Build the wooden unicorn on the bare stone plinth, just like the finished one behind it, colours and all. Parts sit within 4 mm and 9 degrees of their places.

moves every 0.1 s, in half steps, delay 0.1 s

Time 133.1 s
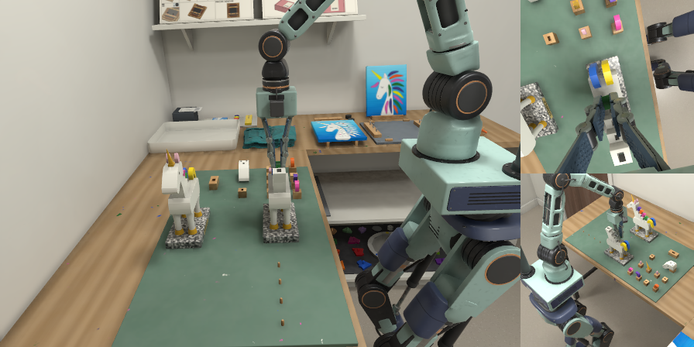C524 R505584465500600500600500498011e573460453

R500508500
R500510500
R500510500
R500508500
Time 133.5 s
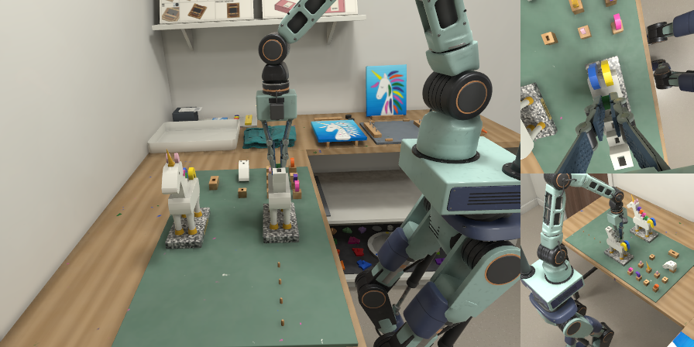C524 R505586465500600500600500498011e572461453

R500508500
R500508500
R500508500
R500506500
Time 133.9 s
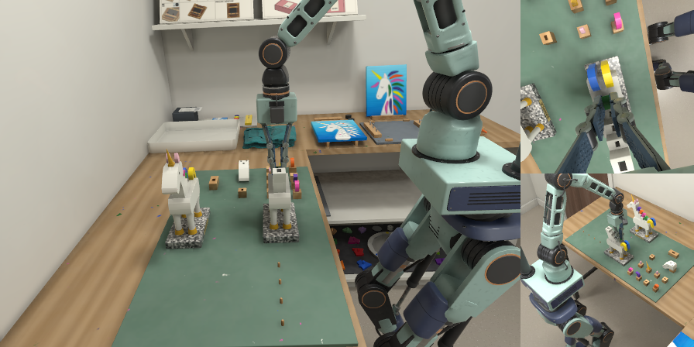C524 R505588465500600500600500498011e571461453

R500504500
hold
hold
R500502500499500498514
hold
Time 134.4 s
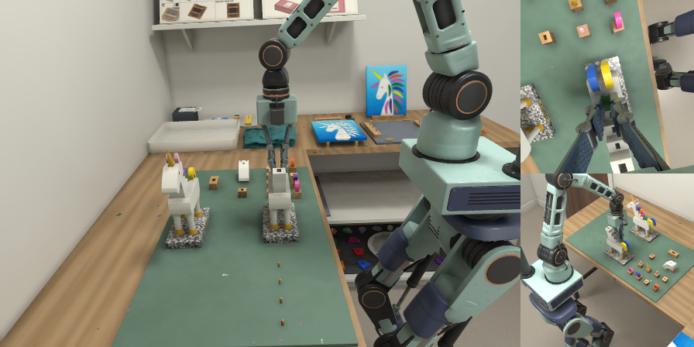C524 R505588465500600500600500498011e570461453

hold
hold
R501490502
R499478503
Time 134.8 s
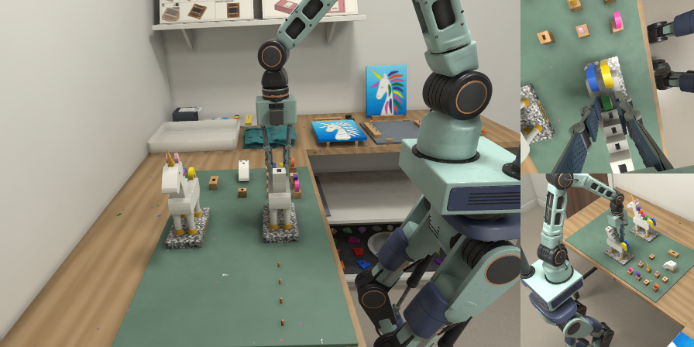C524 R505588465501600500600499498025e571461453

R503468507
R509468518
R517472534
R523484549500500500500
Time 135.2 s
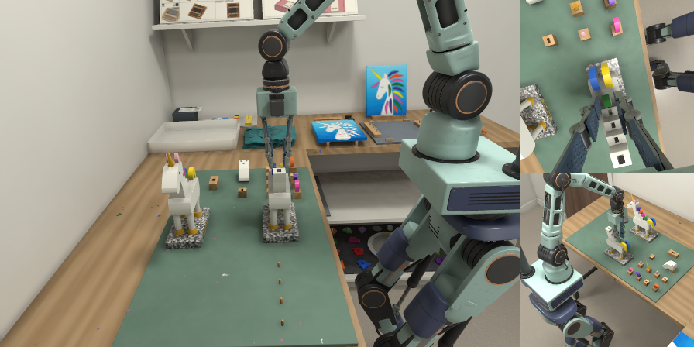C524 R507582468500600500600500498025e576459454

R530496564
R534508573
R534516573501500502500
R530522564
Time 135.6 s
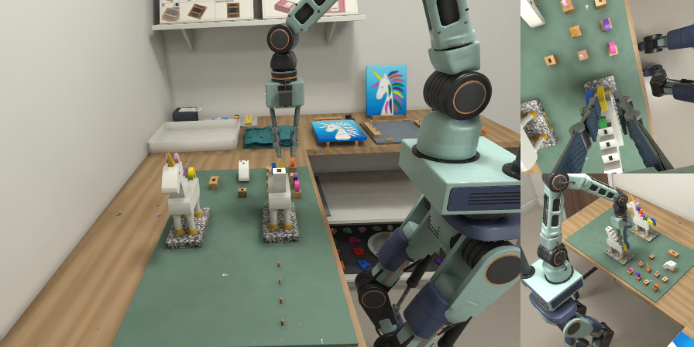C524 R514582484499600500600501498025e578458459

R526530552
R521538545
R519546540
R514550533502498499500
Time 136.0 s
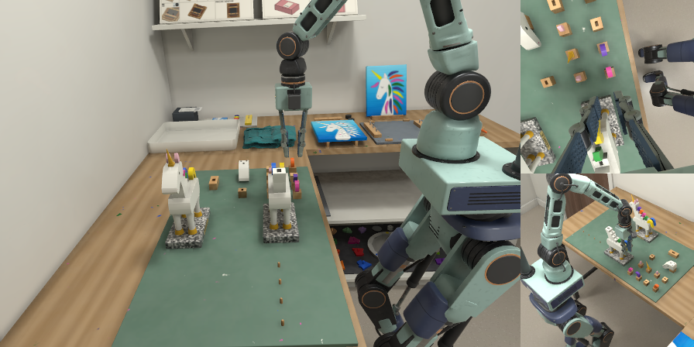C524 R519589493499600500600501498025e574460462

R510558522
R507570514
R503574507
R501568502
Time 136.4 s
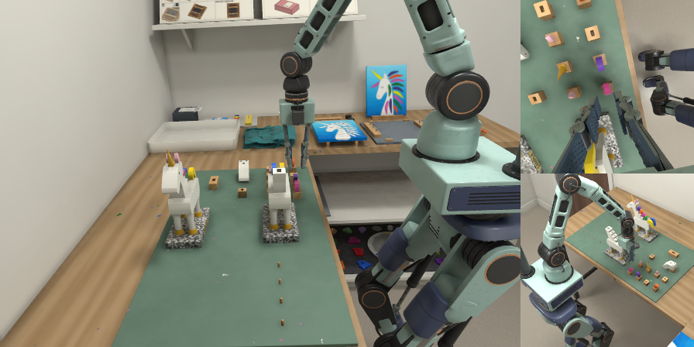C524 R521605498500600500600500499025e564465466

R500554500
R500540500
R500524500
hold
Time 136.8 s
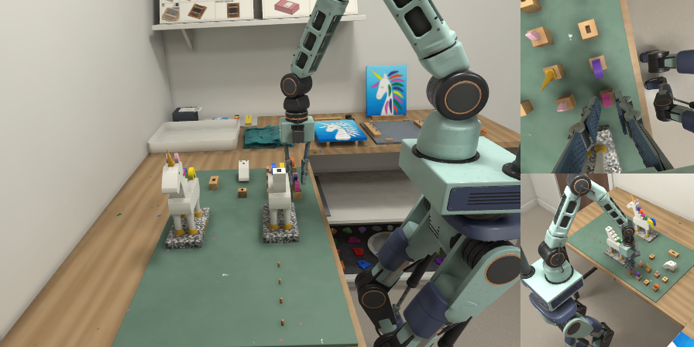C524 R521614498500600501600500499025e557470469

hold
R500500500
hold
R500500500500500500482
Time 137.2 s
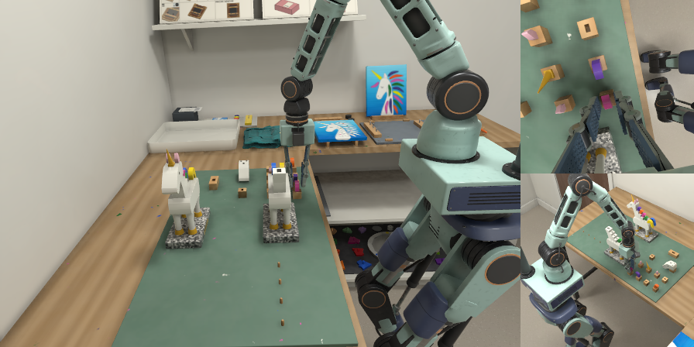C524 R521614498499600501600501499025e557470469

hold
hold
hold
hold
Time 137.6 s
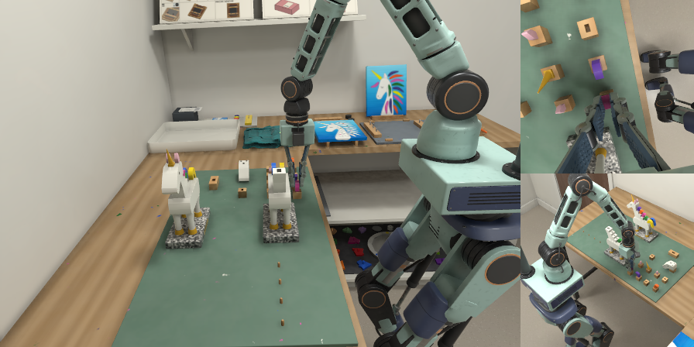C524 R521614498499600501600501499011e557470469

hold
R500492500500500500496
R500478500
R500458500
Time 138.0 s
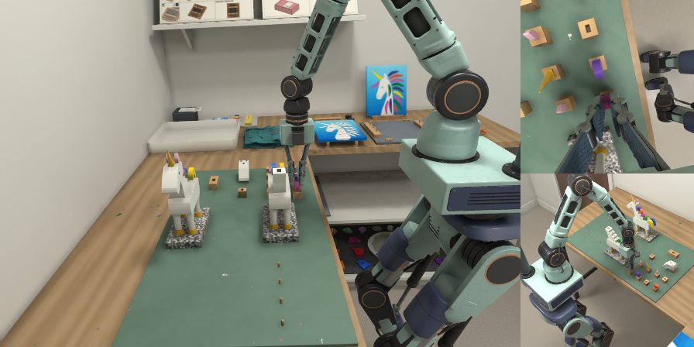C524 R521612498499600501600501499011e559469468

R500438500
R499426498
R497426493
R495428487
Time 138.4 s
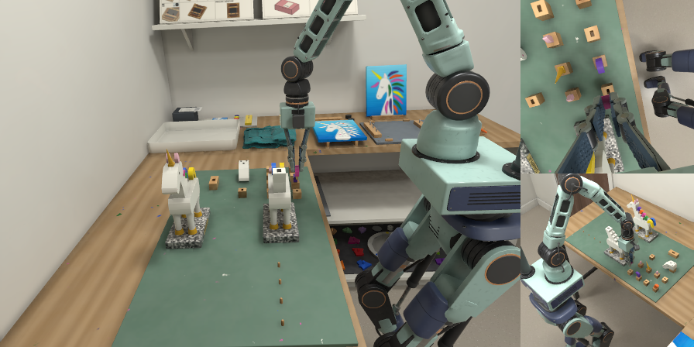C524 R520595497499600501600501499011e570462464

R493434481
R488440473
R485444465
R481448456
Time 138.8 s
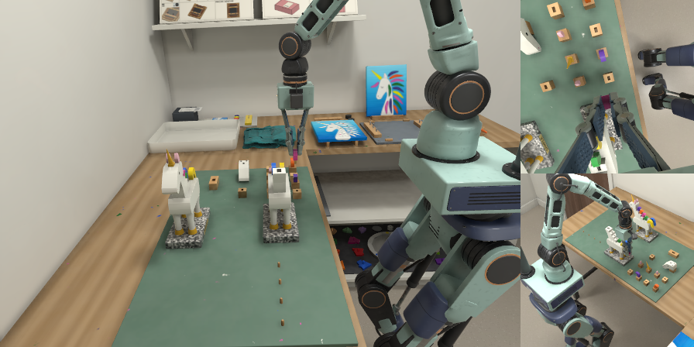C524 R518584491499600501600501499011e579458460

R479452448
R475456439
R470462430
R468468426
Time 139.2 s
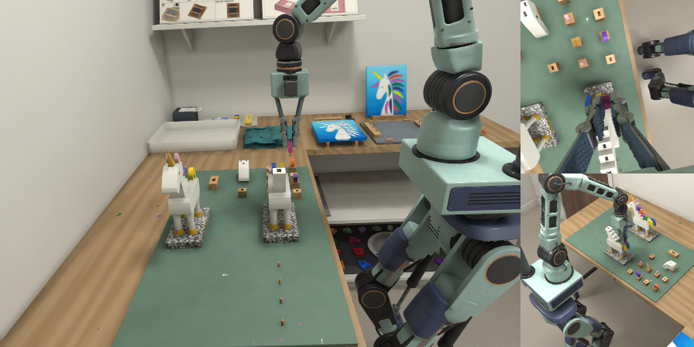C524 R512573476499600501600501499011e584456457

R471478428497502499500
R474490435
R479504448498500501500
R483518459
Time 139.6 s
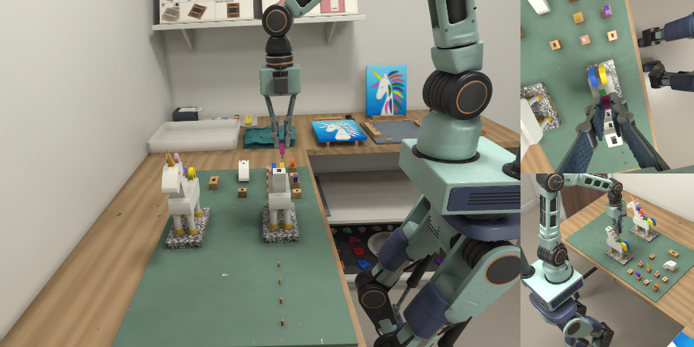C524 R507571464500600500600500499011e582457454

R490532472
R494536483
R497532493
R499522498
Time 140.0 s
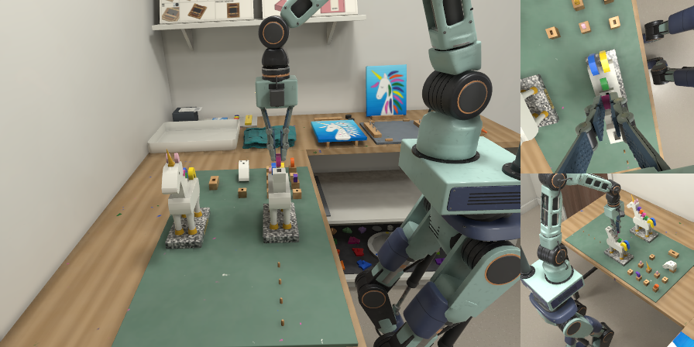C524 R505578460500600500600500499011e577459452

R501510502
hold
R500500500
hold
R500502500
R500506500
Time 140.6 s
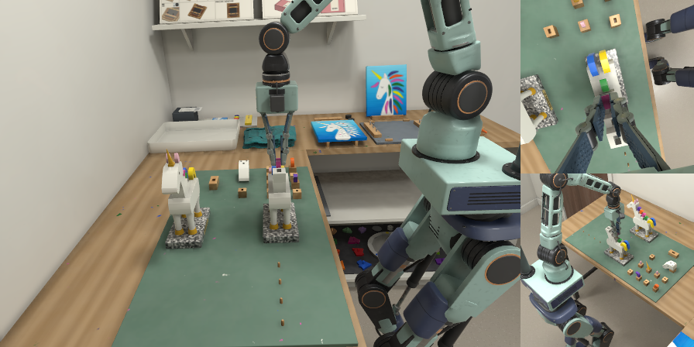C524 R505579460499600500600501499011e576459452

R500508500502500499500
R499508498
R500508500
R500510500
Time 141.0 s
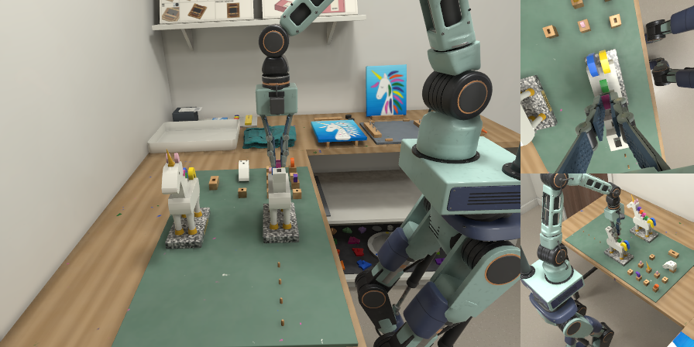C524 R505581460500600501600500499011e575459452

R500510500
R500508500
R500508500
R500510500
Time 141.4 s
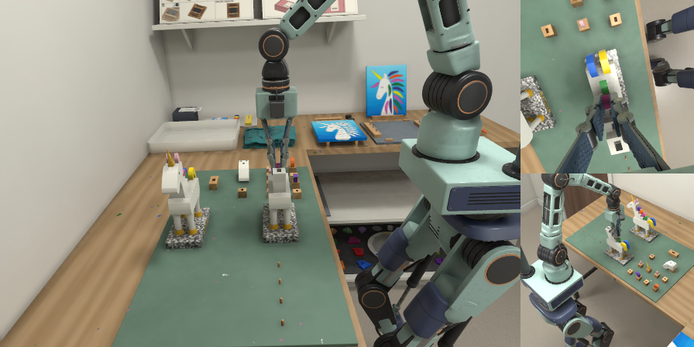C524 R505583460500600501600500499011e574460452

R500508500
hold
hold
R500500500500500500514
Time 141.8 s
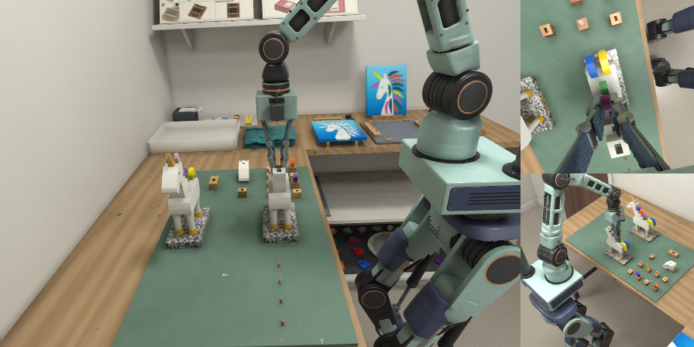C524 R505584460500600500600500499011e574460452

hold
hold
hold
hold
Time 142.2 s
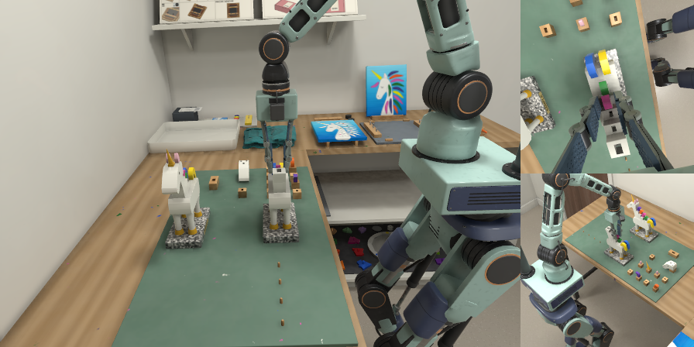C524 R505584460500600500600500499025e574460452

hold
R500494500
R501482502
R501474508
R503474518
R506480534
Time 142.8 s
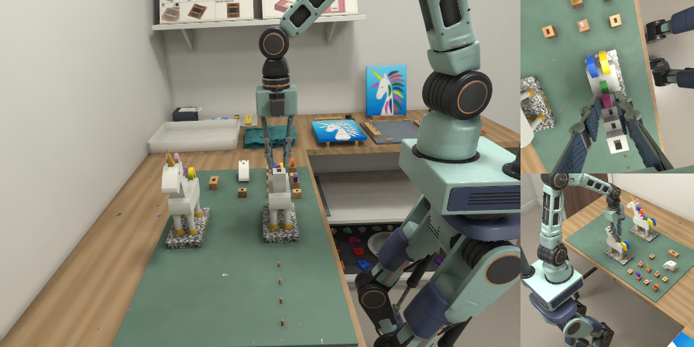C524 R505580461500600500600500499025e576459453

R511488553
R515498574
R516510590
R517518598
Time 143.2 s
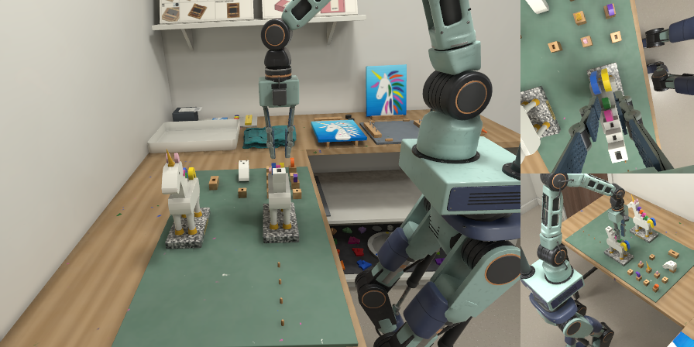C524 R508578474500600500600500499025e577458457

R518522600500500500500
R518524600
R519526602
R517528598e476514543
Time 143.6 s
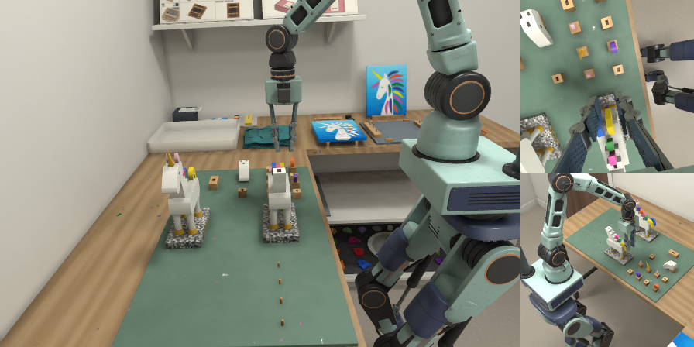C524 R512583496500600500600500499025e572461463

R517528598e474516546
R519528602
R518530600
R519532596
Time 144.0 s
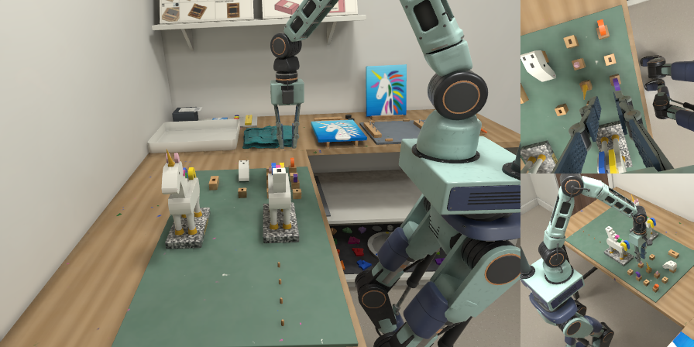C524 R516590518500600500600500499025e566465474

R518536594
R515540586
R514542572
R511540552
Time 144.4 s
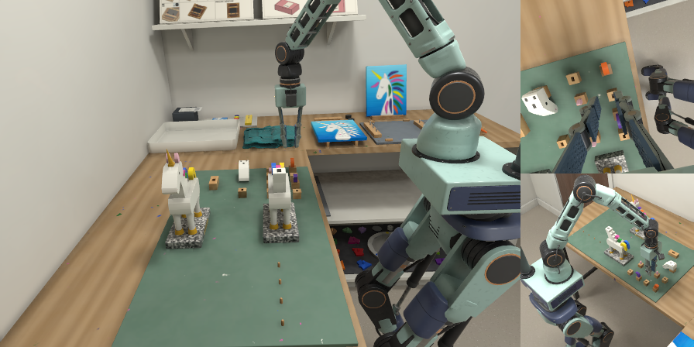C524 R520599539500600500600500499025e560472485

R507540536501500502500
R503542518
R500548506
R498548501
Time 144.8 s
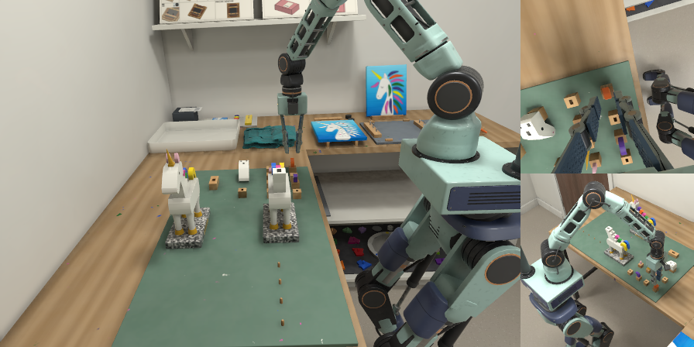C524 R521608544499600500600501499025e557478492

R500538500
R502522499
R500508500
R500502500
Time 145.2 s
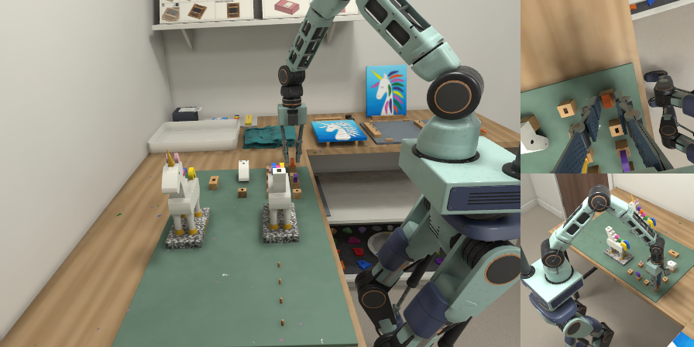C524 R521614544499600500600501499025e555481494

hold
hold
R500498500500500500482
hold
R500500500
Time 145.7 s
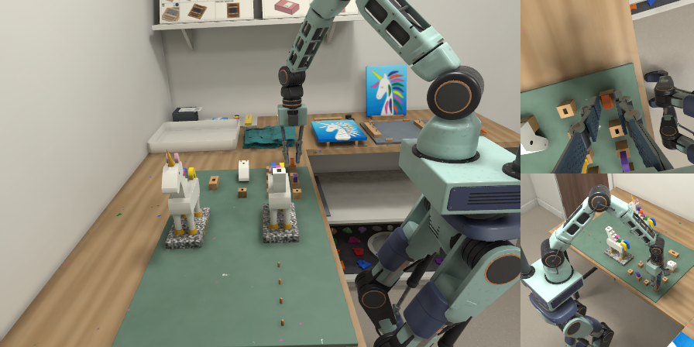C524 R521614544499600500600501499022e555481494

hold
hold
hold
R500492500500500500496
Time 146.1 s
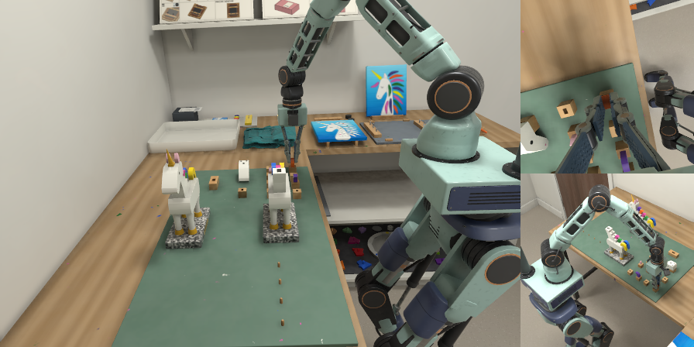C524 R521614544499600500600501499011e555481494

R500478500
R500466494
R498460484
R494456466
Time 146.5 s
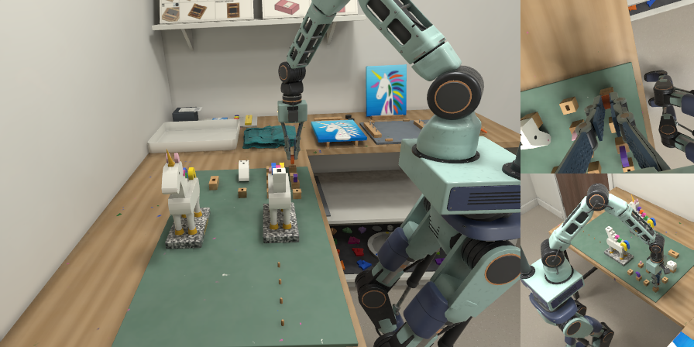C524 R521607543499600500600501499011e557477490

R489452447
R486448428499500498500
R486448416
R485450409
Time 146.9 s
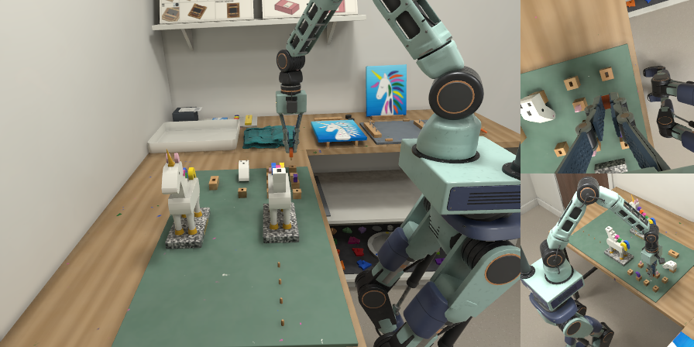C524 R518596528499600500600501499011e562469479

R485452408
R484454406
R481454404
R483454404
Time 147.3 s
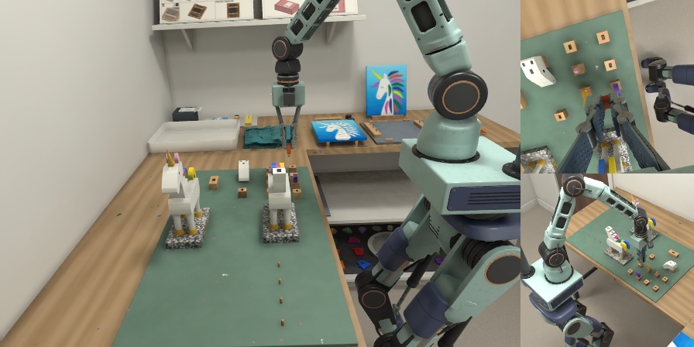C524 R514586507499600500600501499011e570462467

R484456406
R482456406
R481456404
R483458404
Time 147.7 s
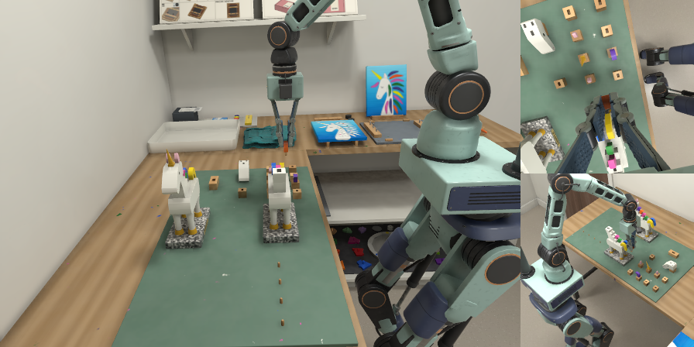C524 R511576487500600500600500499011e579458459

R483460404
R484468410
R484476418
R487488430
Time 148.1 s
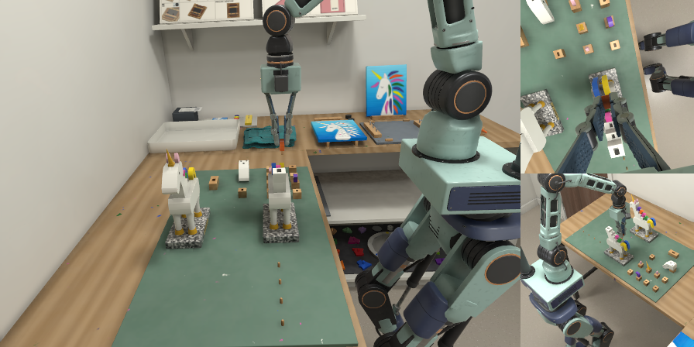C524 R508570469500600500600500499011e583456455

R489498442
R491512454
R494524468
R497530480
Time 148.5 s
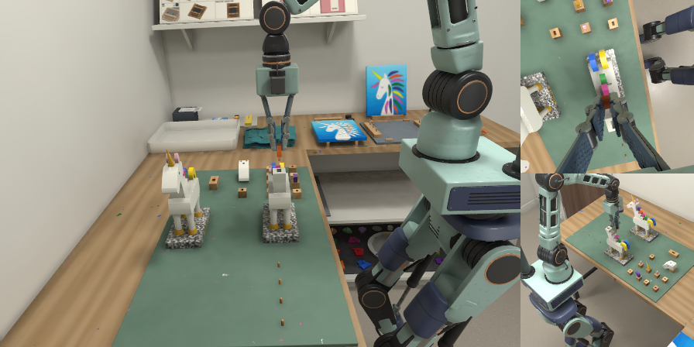C524 R506571457500600500600500499011e581457453

R499528492
R499520498
hold
hold
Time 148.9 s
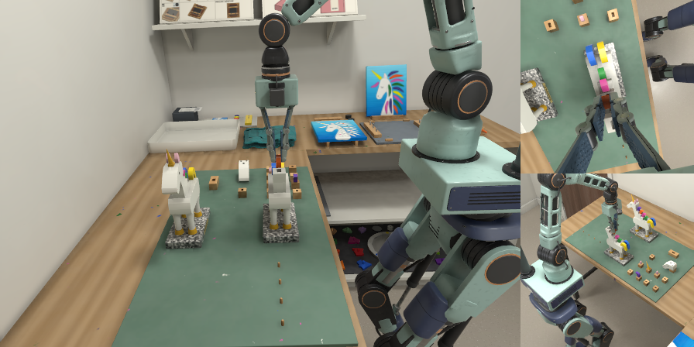C524 R505576456500600499600500499011e579458452

hold
R500502500
R500506500
R500510500
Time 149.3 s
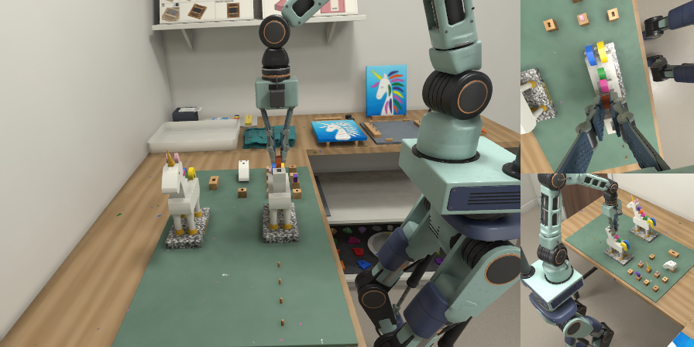C524 R505576456500600499600500499011e578458452

R500510500
R500508500
R500508500
R500508500
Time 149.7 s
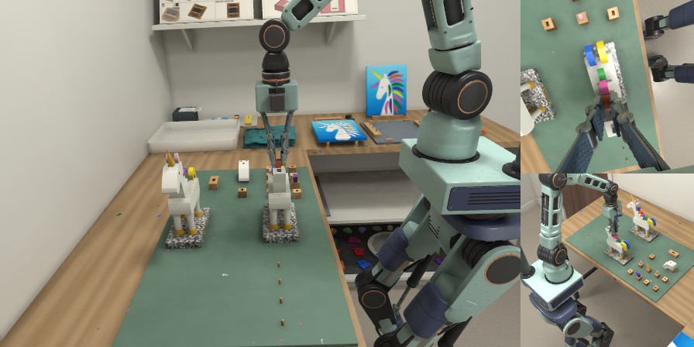C524 R505579456500600499600500499011e577458452

R500508500
R498508501
R499510503
R501508502
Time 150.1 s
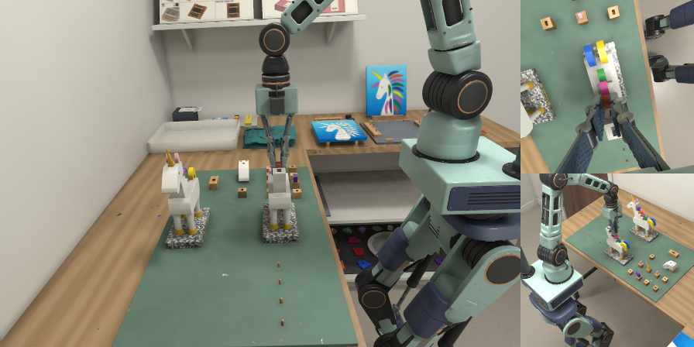C524 R505580456500600499600500499011e576459452

hold
hold
R500502500502500499513
hold
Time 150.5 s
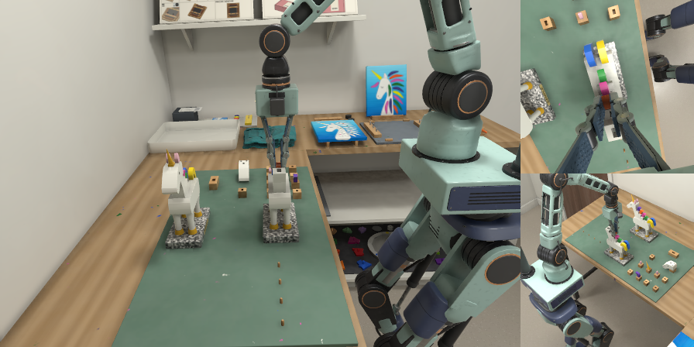C524 R505580456500600500600500499013e576459452

hold
hold
R502492499
R501478502
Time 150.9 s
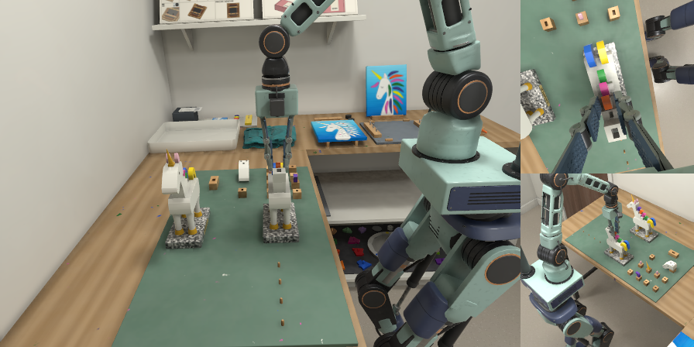C524 R505579456500600500600500499024e576459452

R503470507
R504468516
R509476529
R512490543
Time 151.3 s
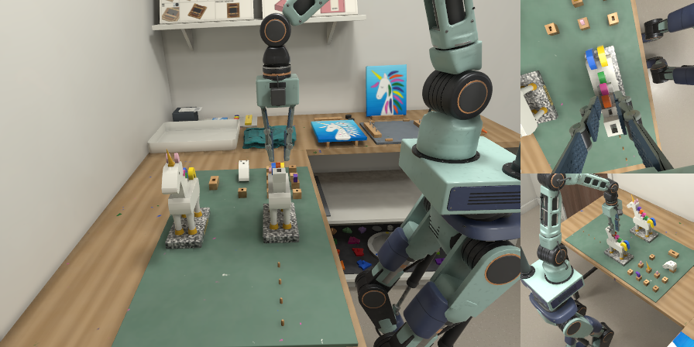C524 R507574461500600500600500499024e580457453

R517504556
R520516570
R522528582
R525538589
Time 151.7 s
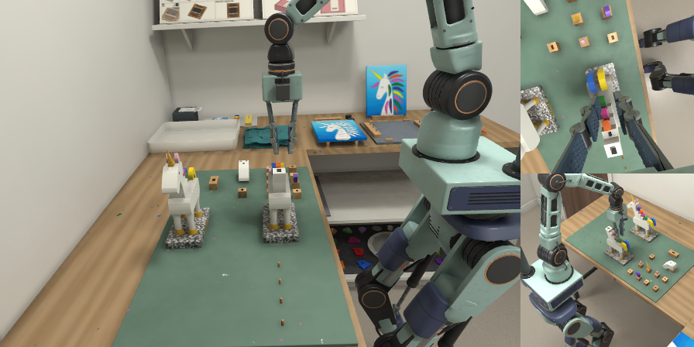C524 R510577474500600500600500499024e580457456

R525544591500500500500
R526548593
R525552591
R524554587
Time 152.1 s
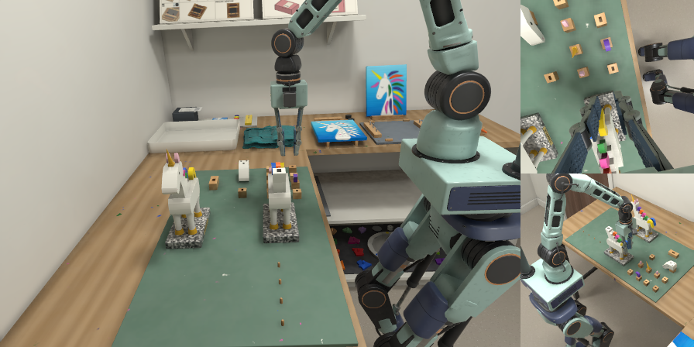C524 R516587493500600499600500499024e574460462

R524556581
R518554566
R514554550
R508554533
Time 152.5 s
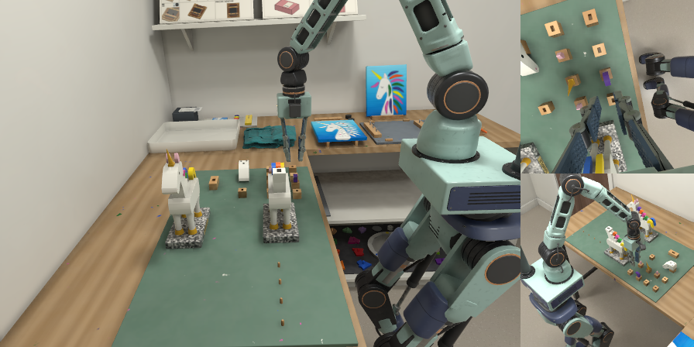C524 R520599508500600499600500499024e565465470

R505554519
R503556507
R501550502
R500538500
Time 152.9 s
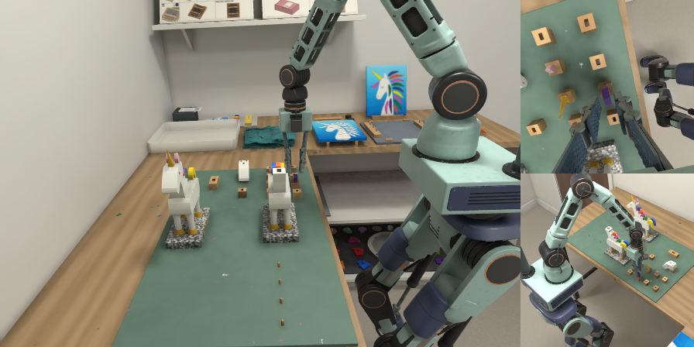C524 R521612511500600500600500499024e558470475

R500522500
R499510498
hold
R500500500498500501500
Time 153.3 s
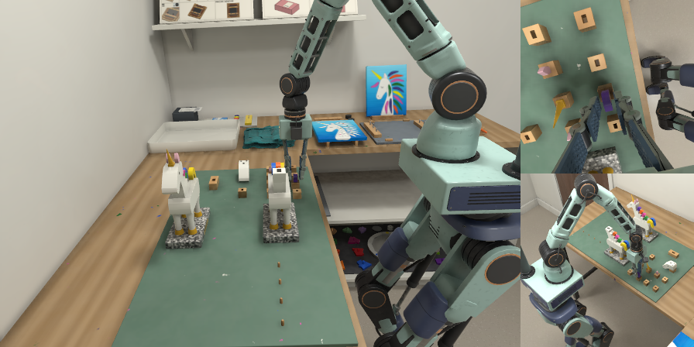C524 R521614511500600500600500499024e556472476

hold
hold
hold
R500498500500500500483
hold
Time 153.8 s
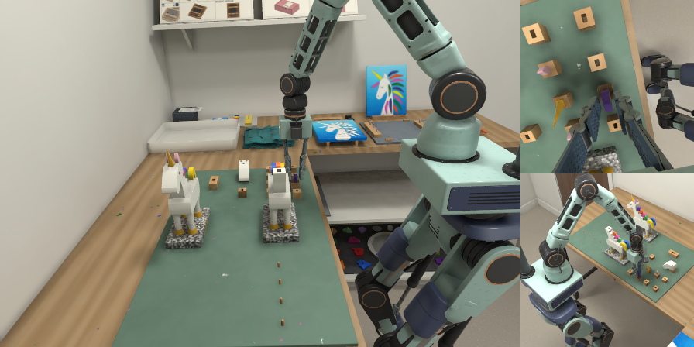C524 R521614511499600499600501499021e556472477

hold
hold
hold
R500500500500500500496
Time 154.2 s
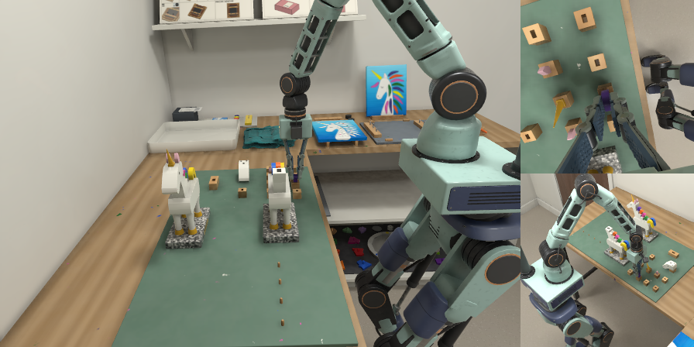C524 R521614511499600499600501499011e556472477

R500492500
R500480500
R499464498500498500500
R500452494500492500500
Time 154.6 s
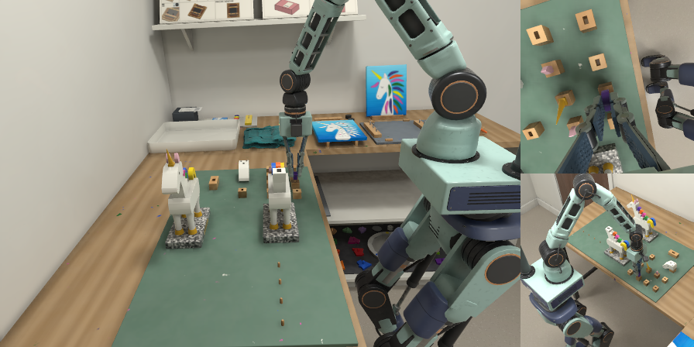C524 R520608511499600499600501500011e559470475

R497442486500480500500
R495440476500464500500
R492440467500450500500
R490444461499440498500
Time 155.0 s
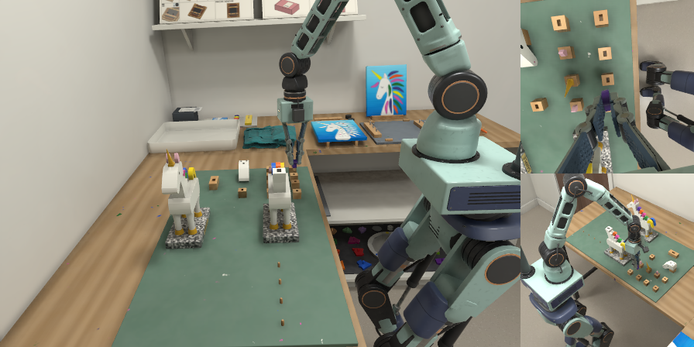C524 R520597506499600500597501524011e568463470

R488450457499436498500
R486454456500434500500
R488460455500434500500
R488464455500432500500
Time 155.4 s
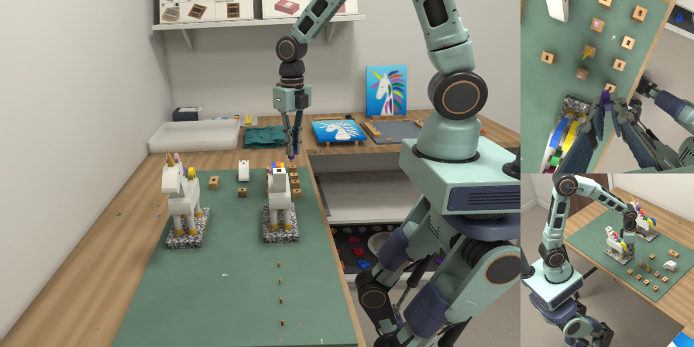C524 R517586495499600500569500572011e576459466

R490468457499434498500
R488468457499434498500
R488468455498434501500
R488472455498436501500
